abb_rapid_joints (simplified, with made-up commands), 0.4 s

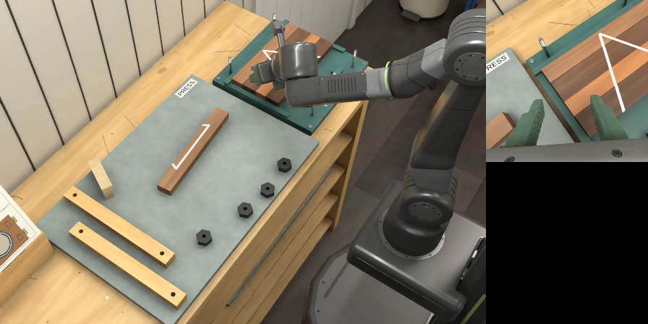R joints -16 10 108 -43 40 78, 526 -18 121, 56 -30 -77, -53 -85 -5, 53. Torso joints 305. Base. Camera -26 854 1175, 34 -48 -81, -82 -58 0
MoveAbsJ [-16.1,10.2,107.9,-43.4,40.1,77.6], v10, fine, tool0;
g_MoveTo 53.2;
Set_torso [305.5];
Set_base [0.0,0.0,0.0];

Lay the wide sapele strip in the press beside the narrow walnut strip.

MoveAbsJ [-19.1,10.2,104.8,-20.1,29.5,34.1], v300, fine, tool0;
